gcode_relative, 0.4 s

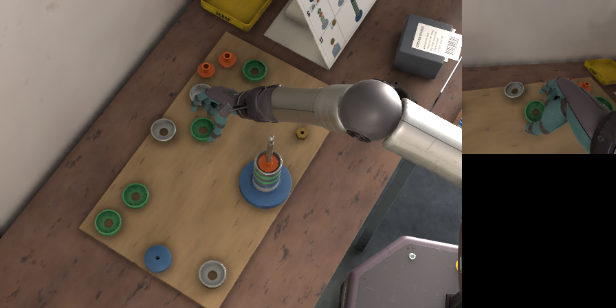R 711 -206 57, 39 32 -87, 64 -77 0, 51, tips 15 2 125, 15 92 126, 6 44 74, -10 40 66, -21 39 60. Camera 515 514 1500, 7 -41 -91, -98 -20 1

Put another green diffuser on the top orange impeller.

G91 G1 X-0.1 Y-0.2 Z-11.8 A0.0 B0.0 C0.0 S45.8
M100 (thumb) -0.1 3.9 0.0
M100 (index) 0.2 -3.4 0.2
